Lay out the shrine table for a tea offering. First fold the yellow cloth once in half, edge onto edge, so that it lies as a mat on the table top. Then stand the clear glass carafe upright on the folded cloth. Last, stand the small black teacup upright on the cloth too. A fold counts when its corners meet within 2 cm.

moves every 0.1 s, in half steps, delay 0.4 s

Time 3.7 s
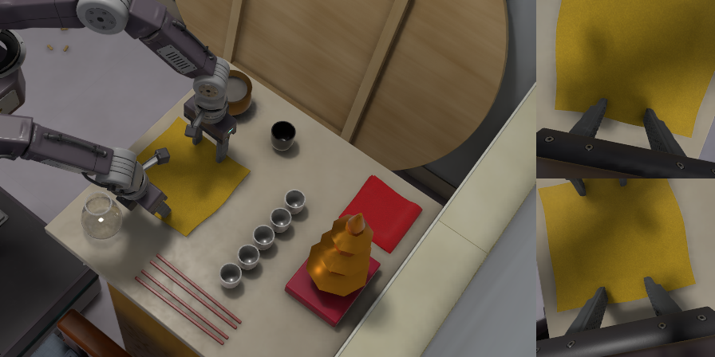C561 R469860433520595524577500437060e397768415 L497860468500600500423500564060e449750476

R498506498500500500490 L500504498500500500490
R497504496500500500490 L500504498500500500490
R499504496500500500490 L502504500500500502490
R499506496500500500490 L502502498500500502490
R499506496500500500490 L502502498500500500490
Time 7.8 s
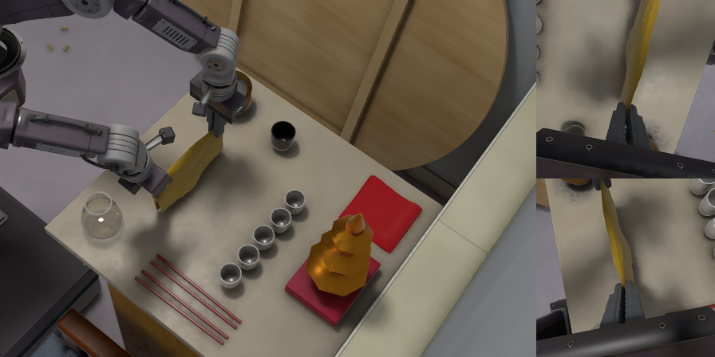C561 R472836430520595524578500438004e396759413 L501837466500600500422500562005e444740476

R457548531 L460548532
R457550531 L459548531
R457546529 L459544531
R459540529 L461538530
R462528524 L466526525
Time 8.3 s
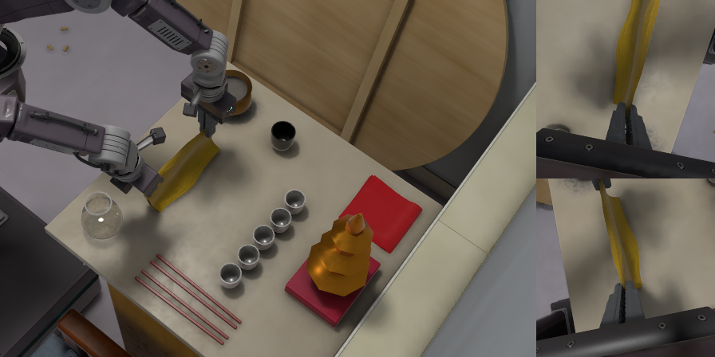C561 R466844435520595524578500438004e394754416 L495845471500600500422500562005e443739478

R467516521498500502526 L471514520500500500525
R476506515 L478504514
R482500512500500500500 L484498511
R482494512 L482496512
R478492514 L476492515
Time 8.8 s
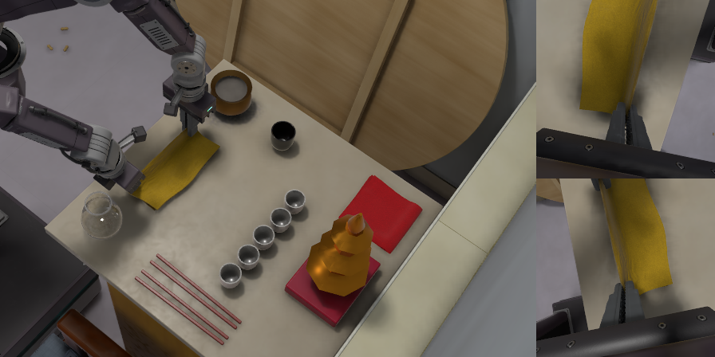C561 R457855442520595524578499437004e393751420 L485856479501600500422501562005e444739482

R471496520 L473494520
R470500522 L472498522
R473506518 L473506520
R480510512 L480512512
R489512506 L487512507
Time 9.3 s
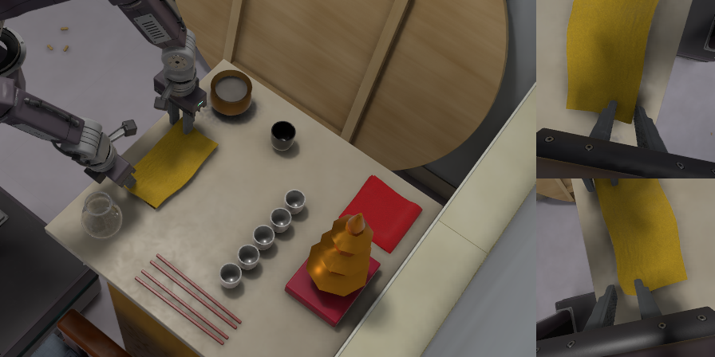C561 R451856446519595523578500437030e391748423 L480856482500600499422501562030e442736484

R493512504 L495510503
L496504501
hold
hold
hold
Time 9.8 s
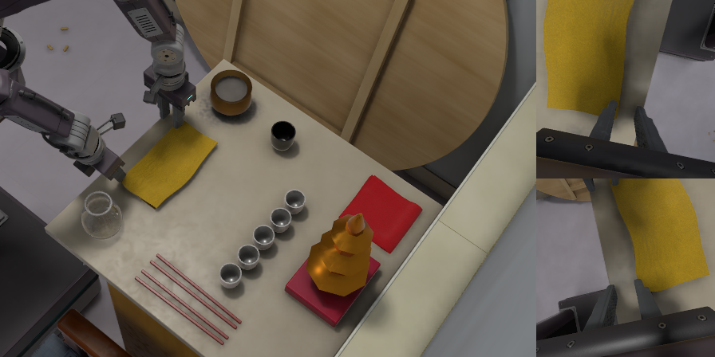C561 R446858450519595523578500437030e390747426 L475858487500600499422501562030e442735487

R498476498 L498488498
R500452498500504500503 L500476498
R498428498500518502500 L502464500
R496414493498530502522 L504456499500498500500
R493408473498540502500 L511452496498486498500
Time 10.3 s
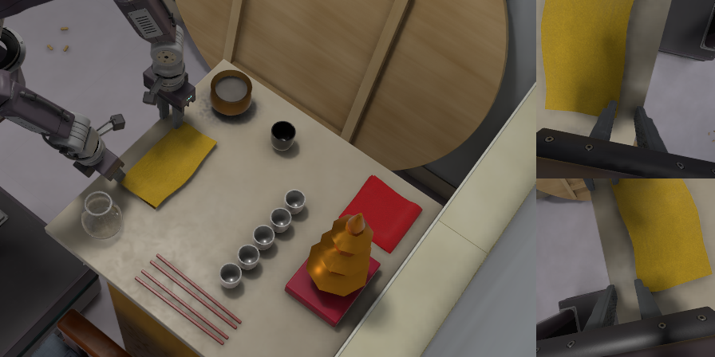C561 R446858451519595523578500437030e390747426 L475859487500600500422500562030e442736487

R490414451499546504518 L521454492495476497500
R487440423499550504500 L529458492493468497500
R485468403497552505514 L535462491491462498506
R483488405497550505500 L540468488491456496500
R484498418497548505500 L544474487489454496513
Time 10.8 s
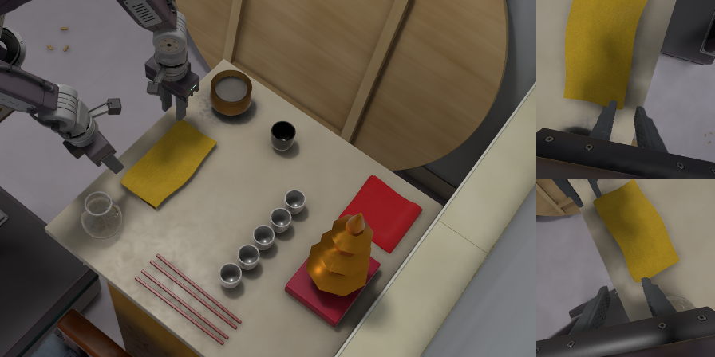C561 R445837447523596518560500420066e382734425 L477849486501600498418502557030e438730487

R488500437497542505500 L549480488489452494500
R489500455498534502500 L551484490489450494508
R493500477498522500500 L551488490489448494500
R496500493 L551490488489446494507
L551494488487444494500
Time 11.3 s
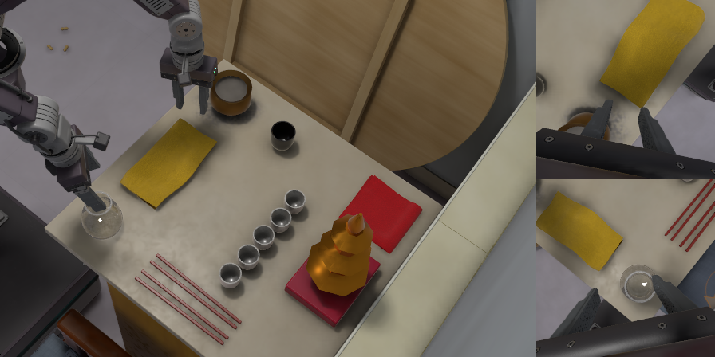C561 R442831424525597506519501402084e375726417 L489840483506599491403508521043e436729488

L551494488486444493508
L551496488488444492500
L553496490489444494507
L553498490487446494500
L553500490486446493508
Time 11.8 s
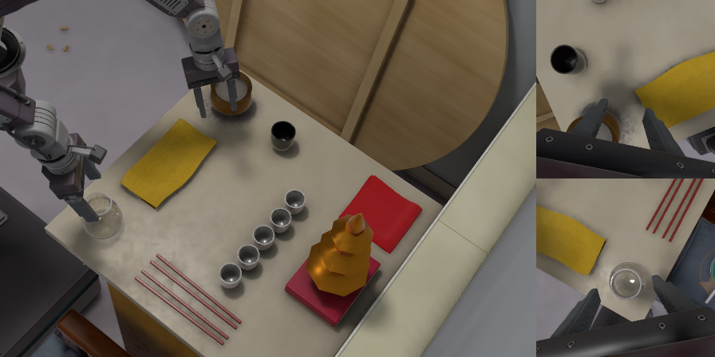C561 R441831420524597501506500400084e375725416 L503838480516598486405512470066e440733488

L551500490488446492500
L551500490489448494500
L551502490489450494500
L549506490491452494500
L542508494491456494500
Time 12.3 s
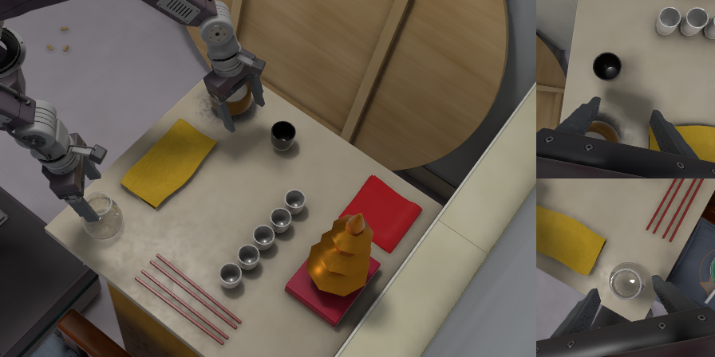C561 R441831420524597501506500400084e375725416 L518838478529595487434510425081e444739487

L534510495491458496500
L522510496491462496500
L510510498493468495500
L502504500495482497500
L498500500498494498500
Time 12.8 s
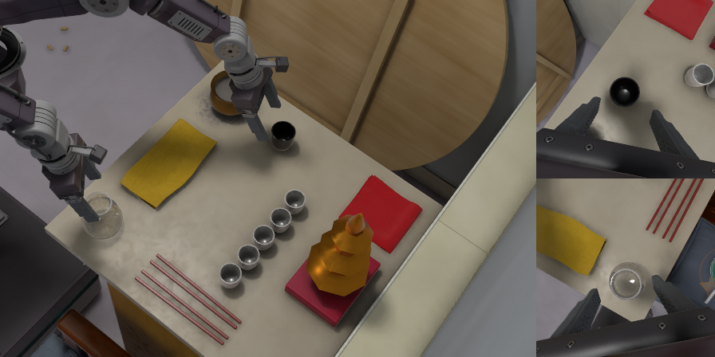C561 R441831420524597501506500400084e375725416 L531840476537593493473504404081e449747484

hold
hold
hold
hold
hold
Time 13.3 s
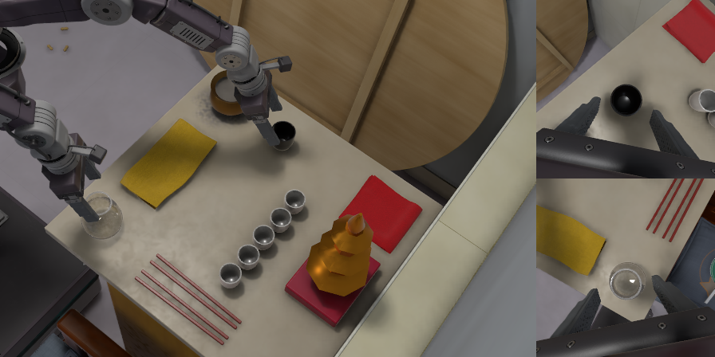C561 R441831420524597501506500400084e375725416 L534843475540592496492499400081e450751482

L496496501
hold
L496496501
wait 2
R500512498
R502526498
R504536499
R506540499500500500490
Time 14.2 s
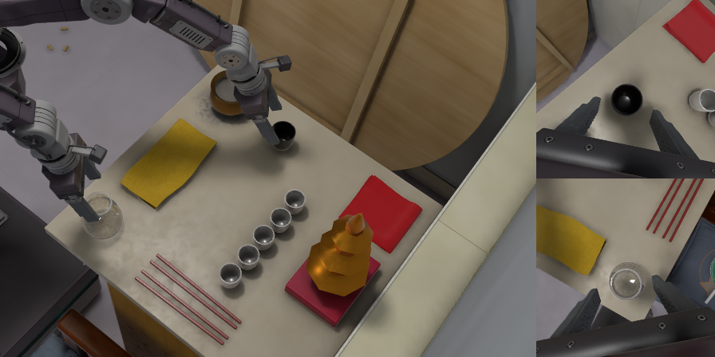C561 R441831420524597501506500400084e375725416 L534842475540592496492499400081e450750482

R504534499
R502522498
R498510498
hold
hold
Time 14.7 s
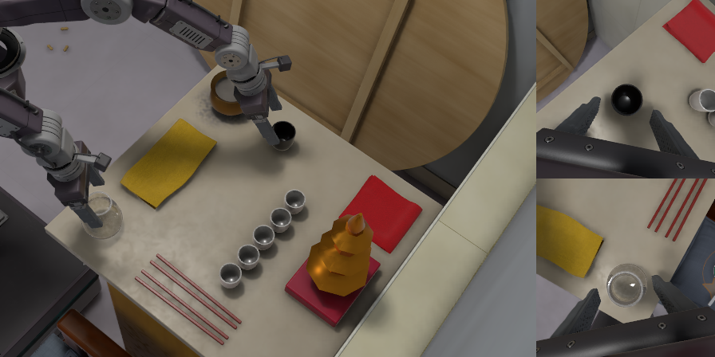C561 R443839420524597501506500400084e379729416 L534842475540592496492499400081e450750482

R498496500500500500460
R498498500500500500460
R498498500502500500460
R498498500502500500490
R498498498500500500490
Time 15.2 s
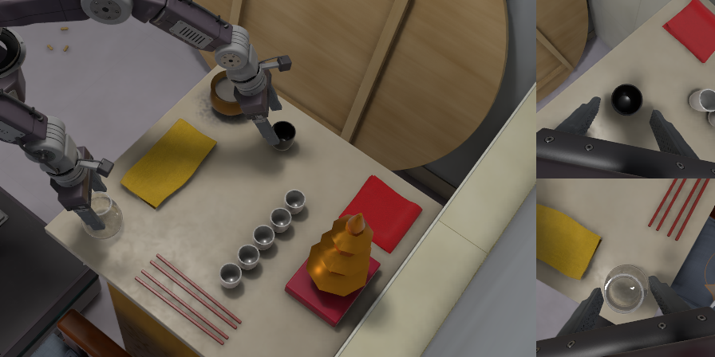C561 R443842420524597501506500400074e381731416 L534842475540592496492499400081e450750482

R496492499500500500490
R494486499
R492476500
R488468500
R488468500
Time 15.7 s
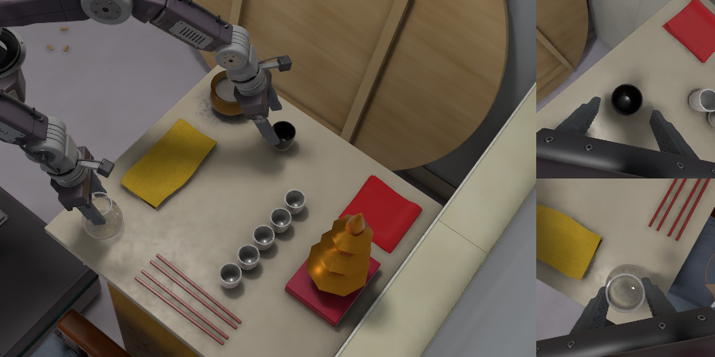C561 R443842420524597502506500400053e381731416 L534842475540592496492499400081e450750482

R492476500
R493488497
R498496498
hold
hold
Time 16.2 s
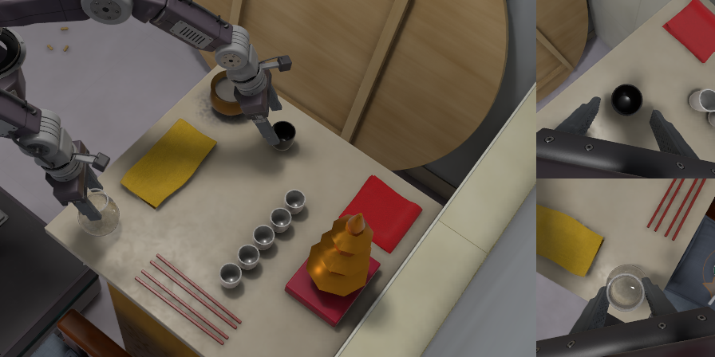C561 R442836420524597502506501400054e377727416 L534842475540592496492499400081e450750482

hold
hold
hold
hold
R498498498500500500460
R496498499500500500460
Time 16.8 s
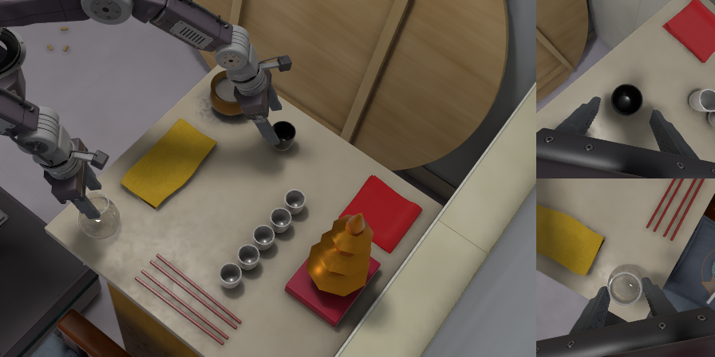C561 R441835420524597502506501400053e377727416 L534842475540592496492499400081e450750482

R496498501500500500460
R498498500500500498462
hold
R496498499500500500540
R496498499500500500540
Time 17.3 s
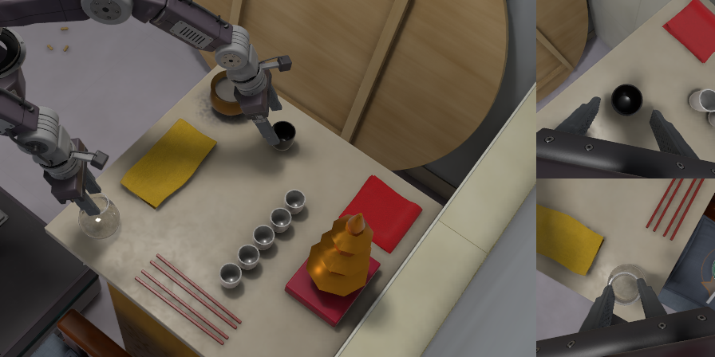C561 R441835419524597502506501400022e376727416 L534842475540592496492499400081e450750482

R498498500500500500540
R498498500500500500540
R498498500500500500540
R496498499500500500517
hold
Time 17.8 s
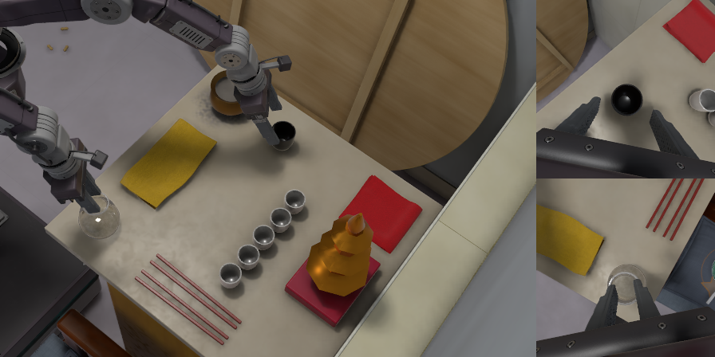C561 R441835419524597502506500400040e376727416 L534842475540592496492499400081e450750482

hold
R498502500
R500512500
R500520500500500498500
R500526500
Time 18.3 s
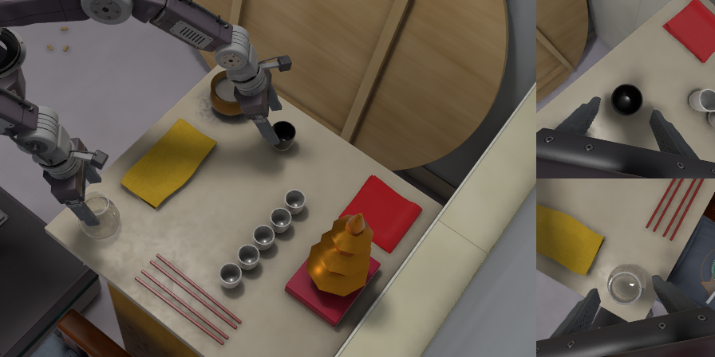C561 R441834419524597502506500400085e376727416 L534842475540592496492499400081e450750482

R500526502500500498490
R500520502
R498512500
hold
R496500499
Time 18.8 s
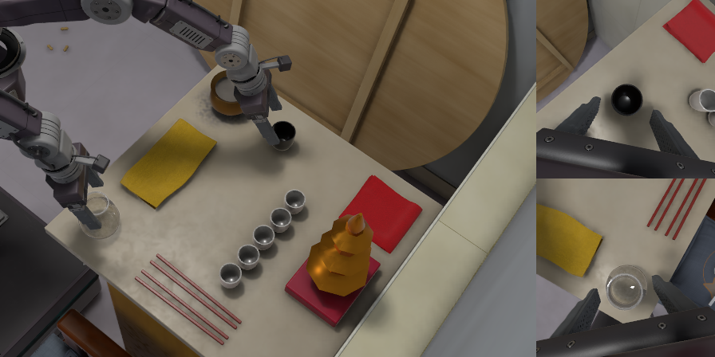C561 R442839420524597501506500400085e378729416 L534842475540592496492499400081e450750482

R496498499500500500460
R498498500500500500460
R498500500500500500490
R498498500500500500490
R496498499500500500490
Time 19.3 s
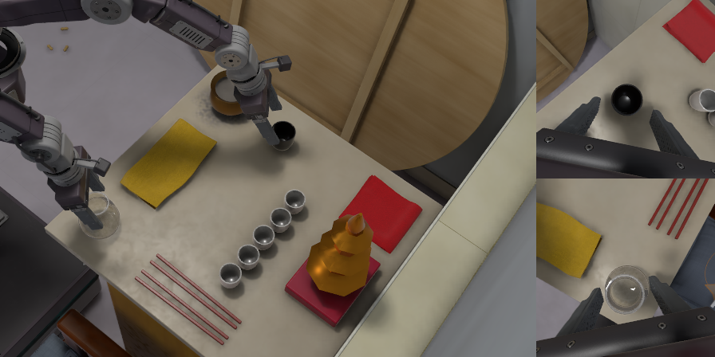C561 R442842420525597501506500400060e380731416 L534842475540592496492499400081e450750482

R496494499
R494488499
R492476500
R490468500
R490468500
R490472500
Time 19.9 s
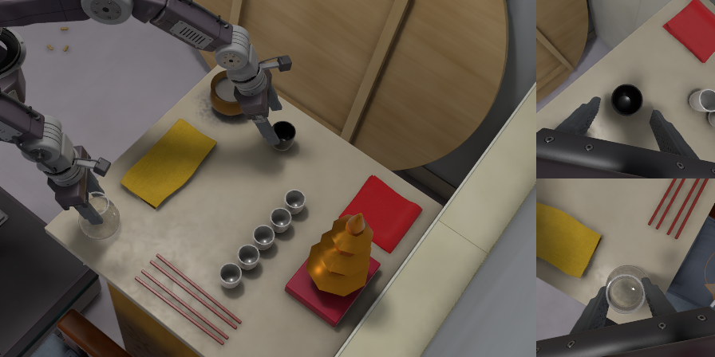C561 R442842420525597501506500400052e380730416 L534842475540592496492499400081e450750482

R494484499
hold
R498498498
hold
hold
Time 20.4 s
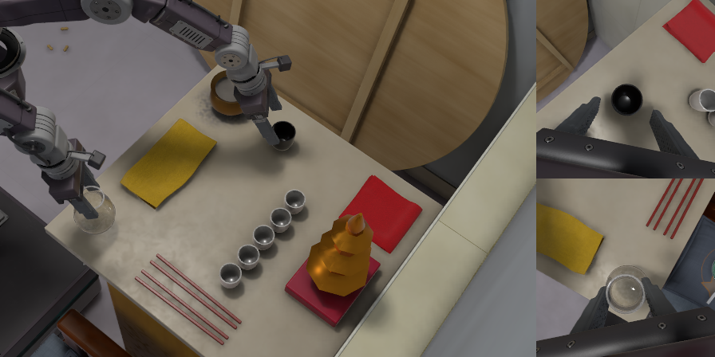C561 R440835420525597501506500400052e376726416 L534842475540592496492499400081e450750482

R506496511500496500500
R519496525500492500500
R534496538500490500500
R544496546500490498500
R552496555500490498500
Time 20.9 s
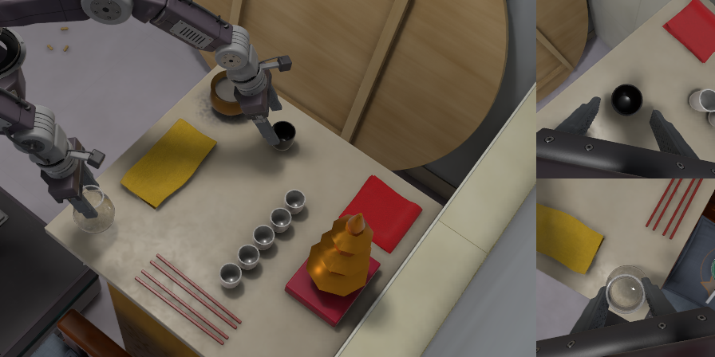C561 R440834420524597501506500400052e376726416 L534842475540592496492499400081e450750482

R559494562502490498500
R561492563502490500500
R561494563502490500500
R554500559502490498500
R549506550501490496500
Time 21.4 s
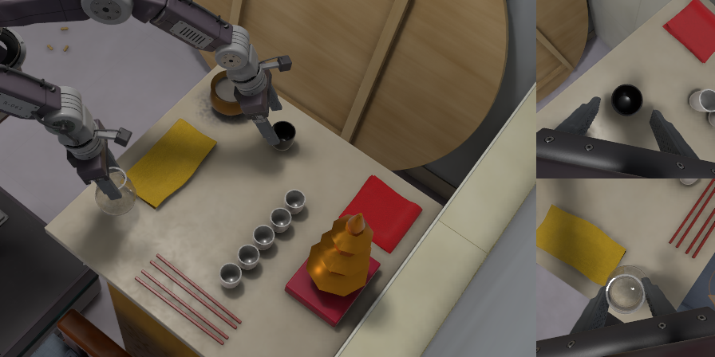C561 R452834432524597503515499401052e381732421 L534842475540592496492499400081e450750482

R533516534
R516526517
R505524507
R500514502
R496506501
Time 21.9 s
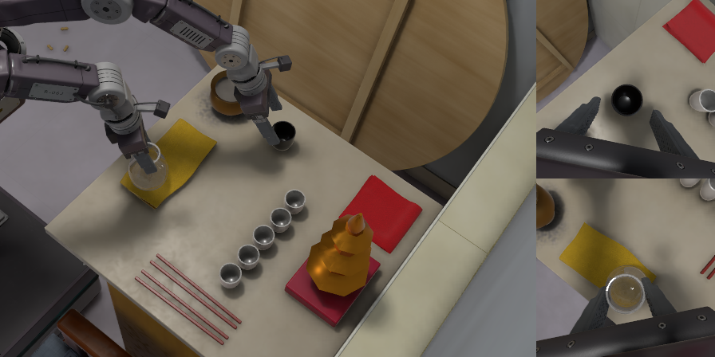C561 R467835447523597505524500403052e391750428 L534842475540592496492499400081e450750482

hold
hold
hold
R498502498500500502522
hold
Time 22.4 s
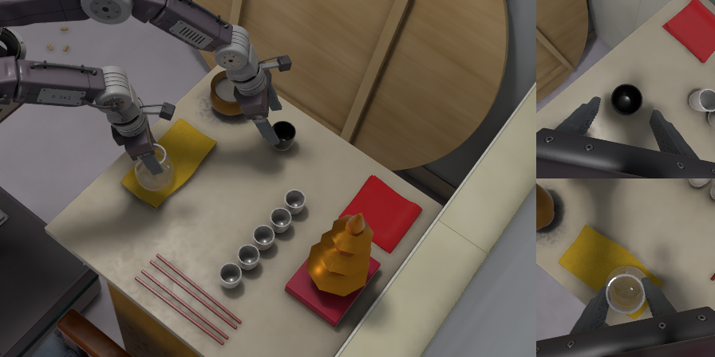C561 R469840449524597506524500403052e393756430 L534842475540592496492499400081e450750482

R496500499
hold
R494490499 L498500498
R489474496 L502512500502500500500
R482456489 L508526498
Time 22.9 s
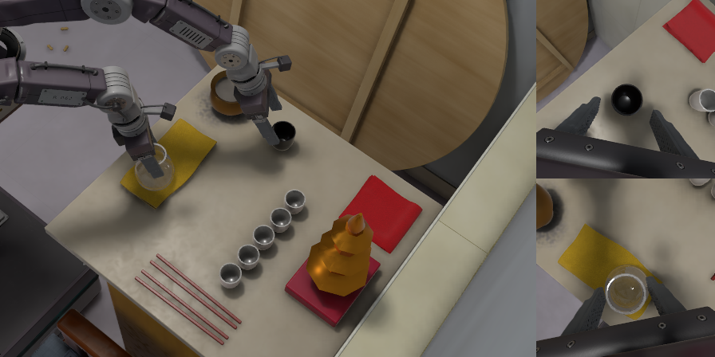C561 R469840449523597506524500403074e393758430 L534842475540592496492499400081e450750482

R467446478 L514538497
R455446468 L516542497
R444458456 L514540499502500498500
R442472452 L510534498502500498491
R449482459 L508524498
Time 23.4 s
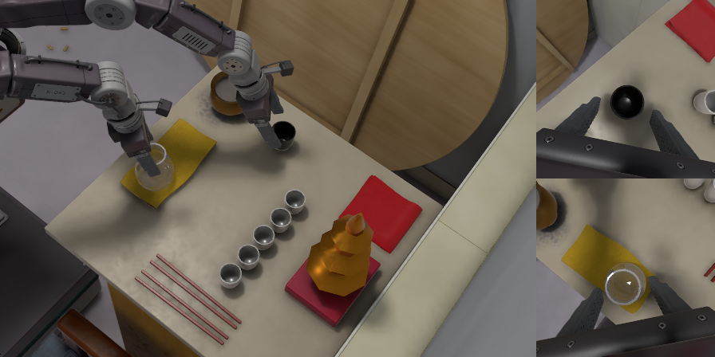C561 R467834447523597506524500403074e391752429 L536847475540592497492500400081e451754482

R464490471 L504514499
R481494485
hold
hold
L498496500500500498460
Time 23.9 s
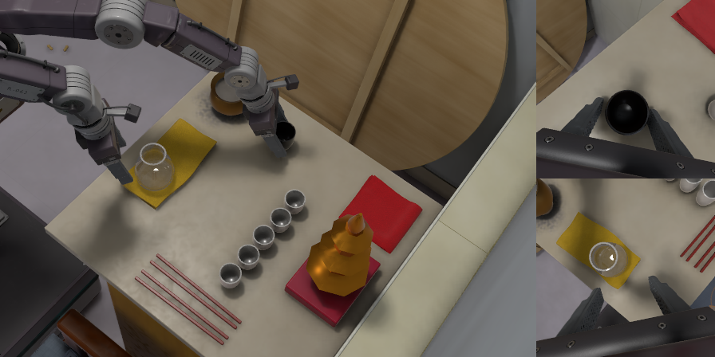C561 R454825437524597506524500403074e381733423 L540857475540592498492501400072e454766481

L498496498500500498460
L496498499500500500490
L496498499500500500490
L496494501500500500490
L494490501
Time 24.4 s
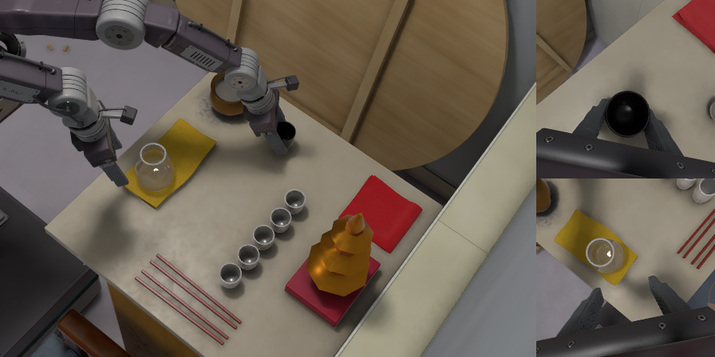C561 R453825436523597506524500403074e380731422 L540857475541591497492501400055e454767481

L494482499
L490470500
L488466500
L490468500
L492478500
L494488499
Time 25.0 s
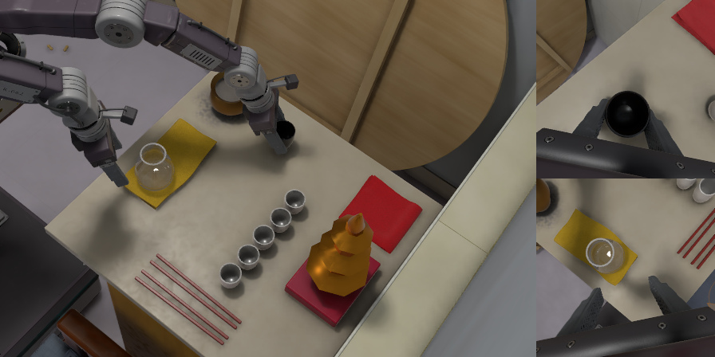C561 R453825436523597506524500403074e380731422 L540856475541591497492501400055e454765481

hold
hold
hold
L477496498500508500500
L456496496500514500500
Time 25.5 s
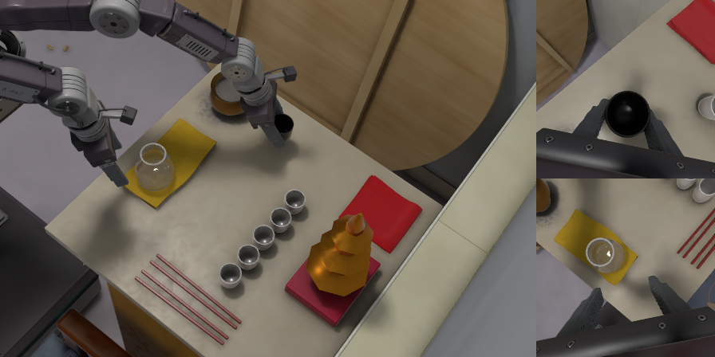C561 R453825436523597506524500403074e380731422 L538849475541591497492501400055e453759481

L438494496500516500500
L426494496498516500500
L414494497498518500500
L407496496500518502500
L409496495500516502500
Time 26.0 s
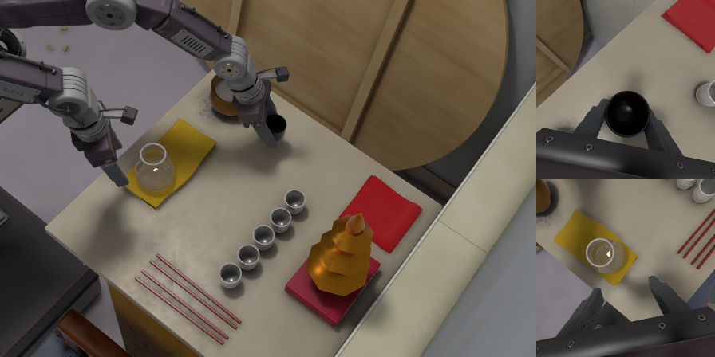C561 R453825436523597506524500403074e380731422 L532849474541591495485501401055e451754482

L415496494498514502500
L422496495498514502500
L428498496500514502500
L430500497500512500500
L430502496498512500500
